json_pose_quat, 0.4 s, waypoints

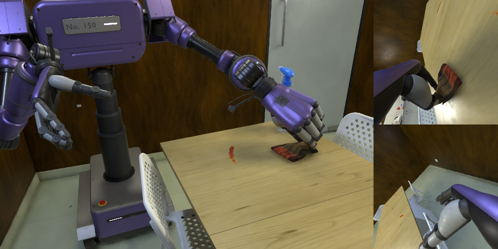R 757 -69 977, 55 74 -39, 64 -68 -37, 168, tips 26 -19 216, 37 182 218, 7 183 219, -22 184 213, -49 181 180. L 890 683 779, 0 61 -79, -100 -3 -2, 6, tips 27 -59 217, 27 -105 220, 11 -76 129, -18 -70 115, -37 -68 104. Camera 1632 -2 1272, -88 26 -40, 31 95 -6
{"right": {"position": [0.757, -0.069, 0.977], "rotation": [0.342, -0.807, -0.211, -0.432], "gripper": 0.168, "thumb": [0.026, -0.019, 0.216], "index": [0.037, 0.182, 0.218], "middle": [0.007, 0.183, 0.219], "ring": [-0.022, 0.184, 0.213], "little": [-0.049, 0.181, 0.180]}, "left": {"position": [0.890, 0.683, 0.779], "rotation": [0.232, -0.681, 0.657, 0.226], "gripper": 0.006, "thumb": [0.027, -0.059, 0.217], "index": [0.027, -0.105, 0.220], "middle": [0.011, -0.076, 0.129], "ring": [-0.018, -0.070, 0.115], "little": [-0.037, -0.068, 0.104]}}

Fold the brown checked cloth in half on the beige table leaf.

{"right": {"position": [0.757, -0.070, 0.977], "thumb": [0.026, -0.018, 0.216]}, "left": {"position": [0.891, 0.686, 0.783], "rotation": [0.232, -0.682, 0.657, 0.225], "index": [0.027, -0.106, 0.220], "middle": [0.011, -0.076, 0.130]}}
